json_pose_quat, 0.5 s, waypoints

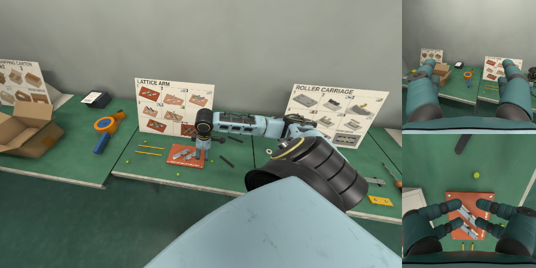R 372 -268 61, 1 0 -100, -70 71 0, 19, tips 19 -18 109, 19 18 109, -19 17 109, -19 -18 109. L 376 375 540, 83 -55 -7, -55 -84 -1, 112, tips 19 66 131, 19 -66 131, -19 -66 131, -19 66 131. Base. Head -38 51. Camera 112 -47 628, 49 -39 -78, -62 -78 0
{"right": {"position": [0.372, -0.268, 0.061], "rotation": [0.005, -0.380, 0.925, -0.001], "gripper": 0.019, "thumb": [0.019, -0.018, 0.109], "index": [0.019, 0.018, 0.109], "middle": [-0.019, 0.017, 0.109], "ring": [-0.019, -0.018, 0.109]}, "left": {"position": [0.376, 0.375, 0.540], "rotation": [0.191, 0.700, -0.213, 0.655], "gripper": 0.112, "thumb": [0.019, 0.066, 0.131], "index": [0.019, -0.066, 0.131], "middle": [-0.019, -0.066, 0.131], "ring": [-0.019, 0.066, 0.131]}, "base": [0.000, 0.000, 0.000], "head": [-0.670, 0.892]}

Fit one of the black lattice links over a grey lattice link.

{"right": {"position": [0.286, -0.347, 0.034], "rotation": [0.000, -0.080, 0.997, 0.002], "index": [0.019, 0.017, 0.109]}, "left": {"rotation": [0.190, 0.700, -0.213, 0.655]}}
